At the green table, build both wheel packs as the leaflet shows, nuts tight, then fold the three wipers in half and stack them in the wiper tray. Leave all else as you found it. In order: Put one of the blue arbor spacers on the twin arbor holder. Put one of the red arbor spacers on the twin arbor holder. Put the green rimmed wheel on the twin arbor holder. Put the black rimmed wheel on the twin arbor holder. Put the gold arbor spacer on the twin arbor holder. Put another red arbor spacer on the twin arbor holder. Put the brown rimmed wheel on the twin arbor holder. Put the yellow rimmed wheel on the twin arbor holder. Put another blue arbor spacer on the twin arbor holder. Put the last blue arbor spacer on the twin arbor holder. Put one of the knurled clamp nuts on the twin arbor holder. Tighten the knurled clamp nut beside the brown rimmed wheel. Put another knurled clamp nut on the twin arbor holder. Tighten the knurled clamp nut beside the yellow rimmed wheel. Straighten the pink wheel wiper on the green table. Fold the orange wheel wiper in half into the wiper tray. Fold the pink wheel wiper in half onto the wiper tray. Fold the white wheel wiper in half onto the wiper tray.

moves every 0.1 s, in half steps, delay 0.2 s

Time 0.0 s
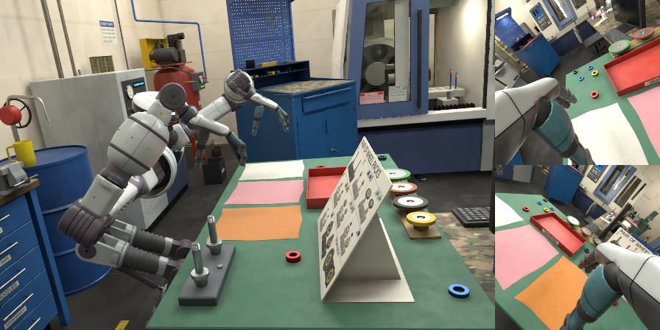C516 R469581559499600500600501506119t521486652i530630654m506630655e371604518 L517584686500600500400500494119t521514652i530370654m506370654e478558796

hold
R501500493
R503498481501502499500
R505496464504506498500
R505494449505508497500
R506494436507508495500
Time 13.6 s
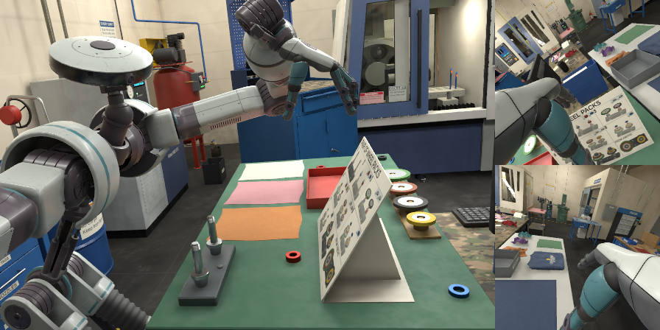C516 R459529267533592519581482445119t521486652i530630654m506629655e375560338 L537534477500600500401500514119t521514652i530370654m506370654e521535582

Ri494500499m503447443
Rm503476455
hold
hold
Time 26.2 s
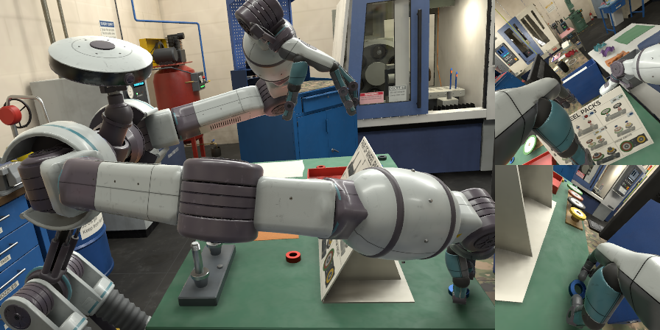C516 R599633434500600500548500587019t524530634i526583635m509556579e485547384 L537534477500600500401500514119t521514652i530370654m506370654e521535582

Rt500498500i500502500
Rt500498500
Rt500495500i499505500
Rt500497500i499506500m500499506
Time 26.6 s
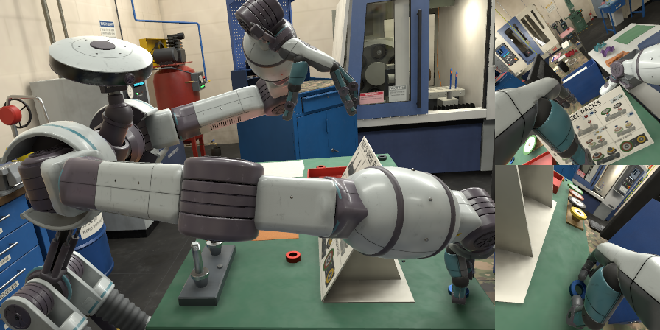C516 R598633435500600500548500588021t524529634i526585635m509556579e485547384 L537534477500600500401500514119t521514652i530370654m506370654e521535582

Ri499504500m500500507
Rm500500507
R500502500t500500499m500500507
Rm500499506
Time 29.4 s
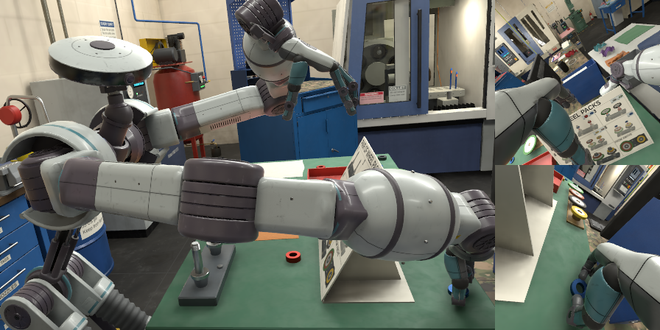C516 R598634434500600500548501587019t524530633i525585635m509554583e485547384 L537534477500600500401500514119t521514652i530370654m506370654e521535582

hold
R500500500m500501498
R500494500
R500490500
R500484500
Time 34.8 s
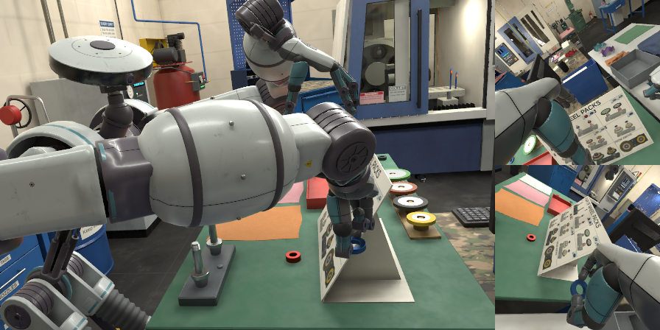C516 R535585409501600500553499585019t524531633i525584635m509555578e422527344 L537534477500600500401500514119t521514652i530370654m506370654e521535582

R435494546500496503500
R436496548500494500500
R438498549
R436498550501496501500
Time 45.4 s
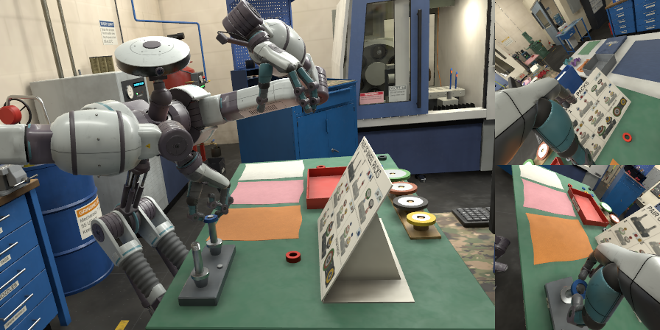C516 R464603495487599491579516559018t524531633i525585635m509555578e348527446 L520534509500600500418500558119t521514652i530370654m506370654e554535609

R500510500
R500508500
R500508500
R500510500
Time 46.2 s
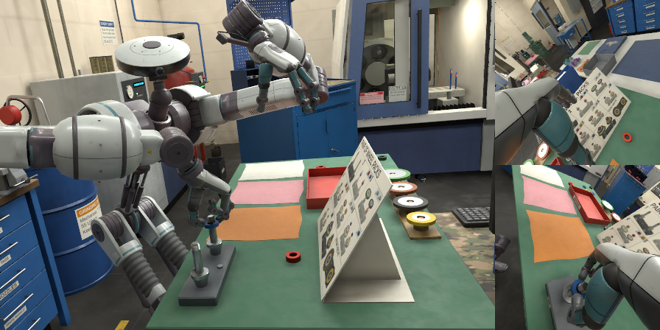C516 R464607495487599491579516559018t524531633i525585635m509555578e348527445 L520534509500600500418500558119t521514652i530370654m506370654e554535609

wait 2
Rt500501499i500498500
Rt500501500i500499500
Rt500499500i500501500
hold
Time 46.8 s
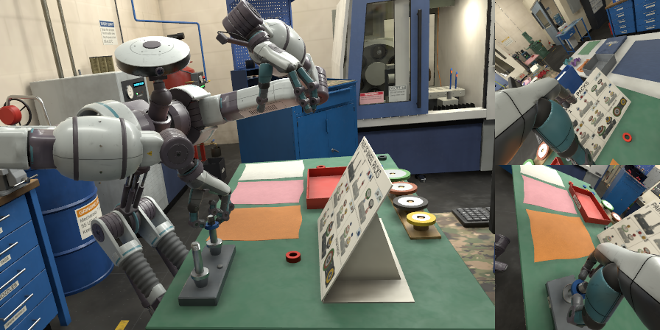C516 R464607495487599491579516559019t524531633i525585635m509555578e349527445 L520534509500600500418500558119t521514652i530370654m506370654e554535609

Rt500498500i500501500
Rt500497500i500503500m500499503
Rt500494500i499506500m500500507
Rt500493504i499508503m500500507
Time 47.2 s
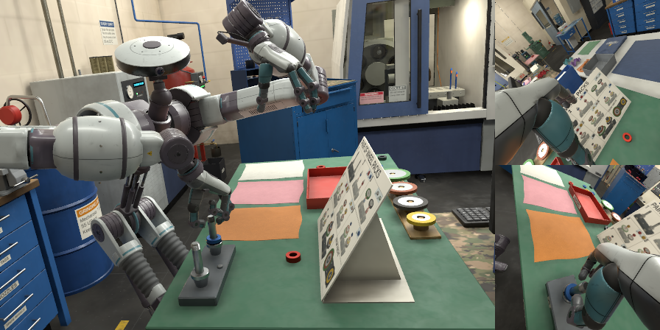C516 R464607495487599491579516559020t524530633i525586635m509555578e349527445 L520534509500600500418500558119t521514652i530370654m506370654e554535609

Rm500500508
Rt500497502m500500507
R499498499501500499500m500500504
R497494500m500500505
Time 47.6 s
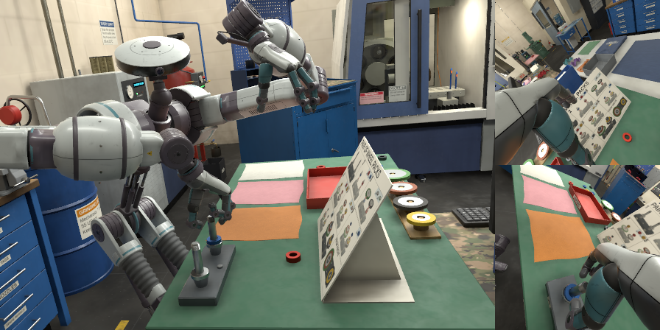C516 R464607495487599491579516559031t524523636i524594638m509555586e349527445 L520534509500600500418500558119t521514652i530370654m506370654e554535609

R497486500503500497500m500500505
R497474500502500494500m500500505
R499464499504500493500m500500501
R499458499507500493500m500500499
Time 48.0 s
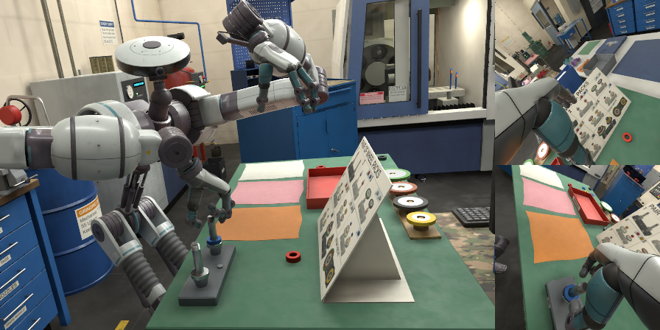C516 R464606495488599492579515559033t524522636i524595638m509554593e347528446 L520534509500600500418500558119t521514652i530370654m506370654e554535609

R500456497507500493500
R499456499505500491500
R499458499507500493500
R499460499505500494500
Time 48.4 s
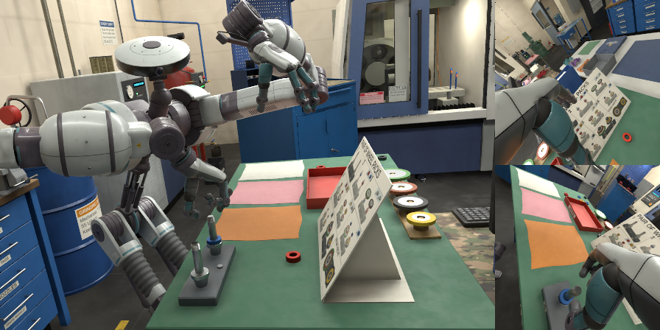C516 R464597495494600496580508559033t524522636i524595638m509554594e341530447 L520534509500600500418500558119t521514652i530370654m506370654e554535609

R499468499504500496500
R500478500504500496500
R500486500
hold
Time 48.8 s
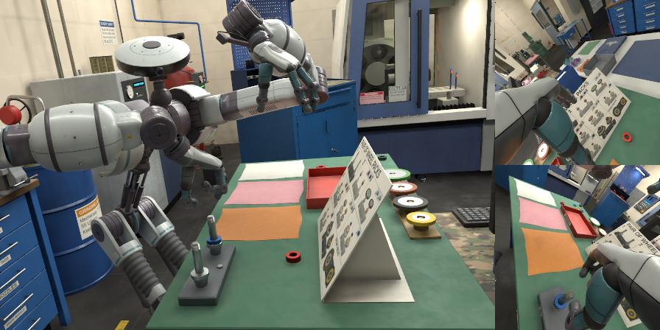C516 R464589495498600499580502560033t524522636i524595638m509554593e337532448 L520534509500600500418500558119t521514652i530370654m506370654e554535609

hold
hold
Rt500500501i499501501
Rt501495508i499508509m499501510
Rt503482515i502520515m498515538
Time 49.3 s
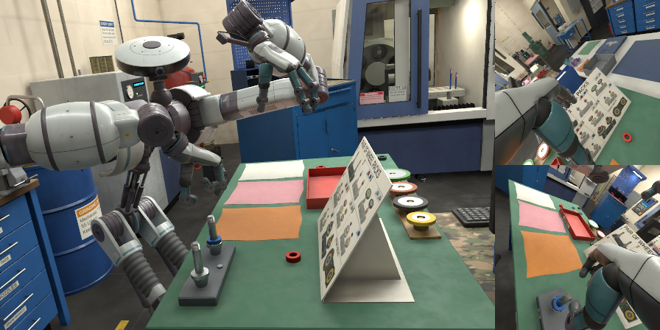C516 R464587495500600500580500560033t524522636i524595638m509554593e336532449 L520534509500600500418500558119t521514652i530370654m506370654e554535609

Rt500472515i503526513m497541555
Rt499472507i505520506m498564545
Rt497485500i505508501m499554520
Rt497493498i503505499m500533504
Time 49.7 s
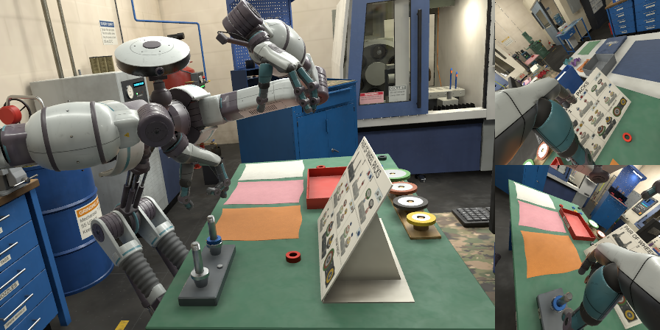C516 R464587495500600500580500560070t526503652i525617654m507570634e336532448 L520534509500600500418500558119t521514652i530370654m506370654e554535609

Rm500516500
hold
Rm500503499
R503500500t500501500i500499500m500499499
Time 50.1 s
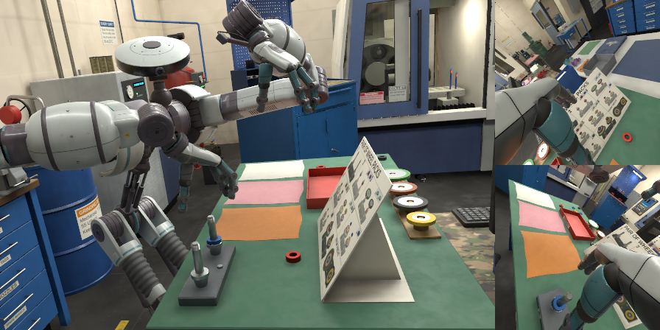C516 R464587495500600500580500560119t522487652i529628654m505627655e336532448 L520534509500600500418500558119t521514652i530370654m506370654e554535609

R510500498t500503501i500498501m500499500
R518502498t500505501m500499500
R532504497i500497500m500496500
R545506495t500505501i500497501m500499500e543478488
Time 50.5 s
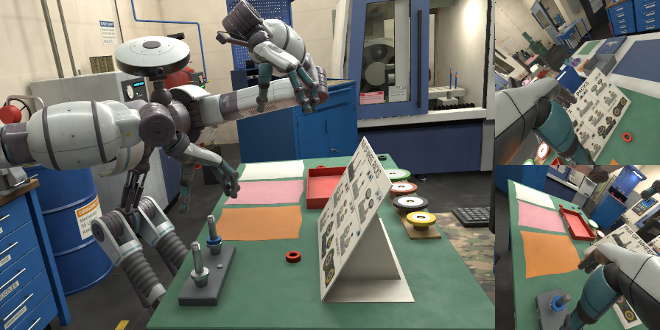C516 R465587495500600500580500560119t522488652i529628654m505629654e337531448 L520534509500600500418500558119t521514652i530370654m506370654e554535609

R555508493t500502500i500499500m500499500
R559510491t500505500i500496500m500497500
R560510492t500505500i500493500m500493500
R560510492t500506500i500491500m500490500
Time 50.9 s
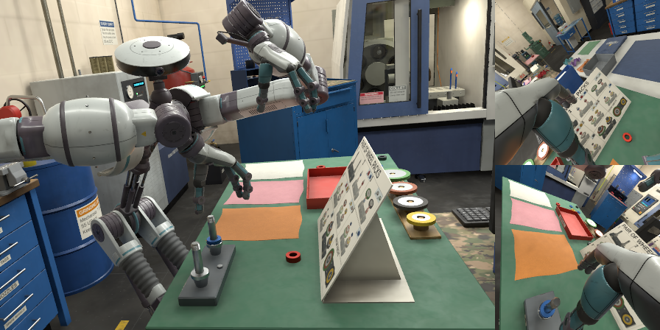C516 R475589494499600500580500560112t522494653i529624655m505627654e346526446 L520534509500600500418500558119t521514652i530370654m506370654e554535609

R560514492t500507500i501491500m500489500
R558520492i501490500m500489500
R555524493t499505500i500497500m500495500
R552526493t499505500i500497500m500495500
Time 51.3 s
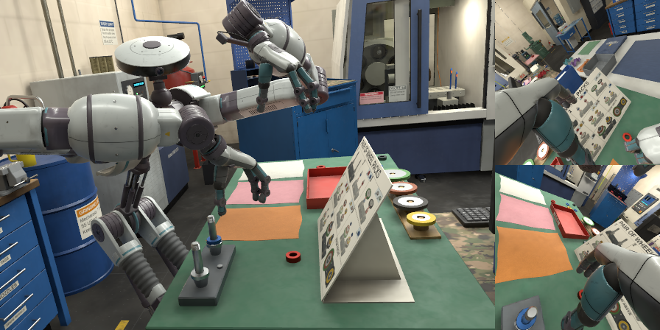C516 R487591492499600500580501560091t522502653i530613655m506615654e360520445 L520534509500600500418500558119t521514652i530370654m506370654e554535609

R552530493i500497500m500495500
R551536494t500504500m500495500
R548540494t500504500i500496500m500495500
R546542493t500504500i500496500m500495500
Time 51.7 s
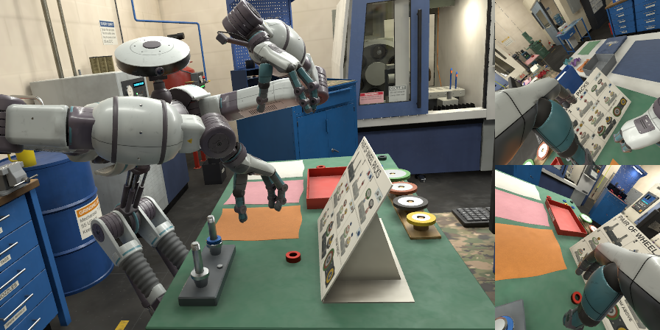C516 R498597491499600500580501560080t521507653i530607655m506607654e373518444 L520534509500600500418500558119t521514652i530370654m506370654e554535609

R545544495t500504500i500496500m500495500
R545542495t500504500i500496500m500496500
R541540493t500504500i500496500m500497500
R534534495t500504500i500496500m500498500
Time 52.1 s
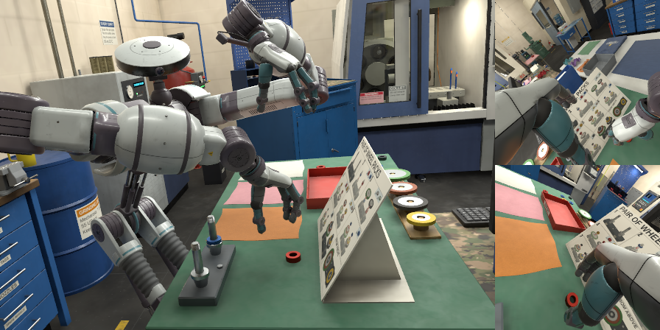C516 R508606490499600501580501560070t521512653i530603655m506601654e384519443 L520534509500600500418500558119t521514652i530370654m506370654e554535609

R527526497t500499500i500500499m500499500
R518518498t501503500i500498500m500498500
R510508498t500501500i500499500m500499500
Ri500499500
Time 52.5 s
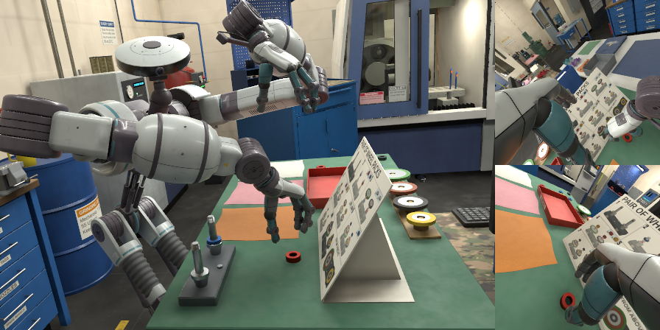C516 R515613489499600500580501560064t521515653i530599654m506599654e393522443 L520534509500600500418500558119t521514652i530370654m506370654e554535609

Rt500505500i500497500m500499500
Rt500502500i499500500m500501500
Ri499500500m501500500
R500506500i500501500m500501500
R500512500t500501500i501499500m500499500
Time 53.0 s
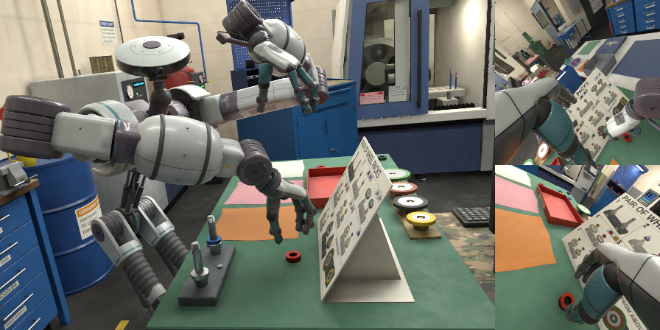C516 R516614489499600500580500560058t521519653i530597655m506598654e394522443 L520534509500600500418500558119t521514652i530370654m506370654e554535609

R500520497t500504500i501498500
R500526497t500501500i500499500
R500532497t500501500i500499500m500499500
R500534497t500505500i500496500m500498500
